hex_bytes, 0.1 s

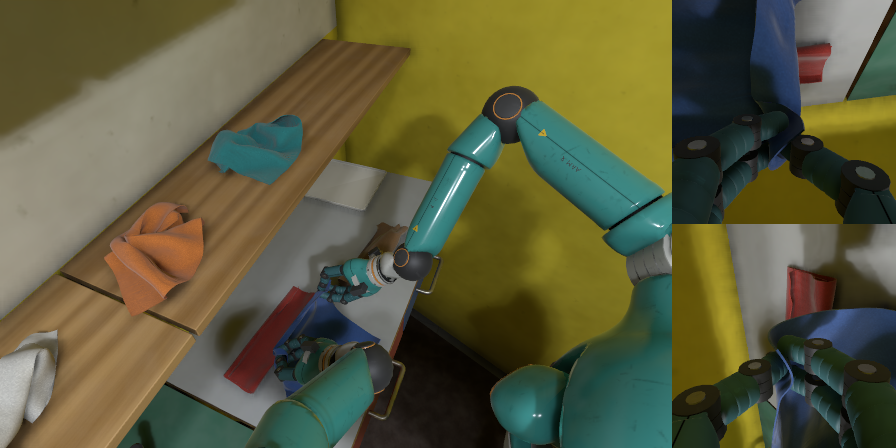R -78 725 516, -74 63 23, 57 77 -28, 0, tips 0 -5 146, 12 4 147, -12 4 148. L -156 720 354, -69 61 38, -56 -13 -82, 0, tips 0 2 146, 12 -5 147, -12 -8 148. Base. Camera 1659, -5 71 70, 100 7 0

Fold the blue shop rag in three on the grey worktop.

80E82F873800800800FFF8008008008008008008008008008337FE872800800800FFF800800800800800800800800800800800800
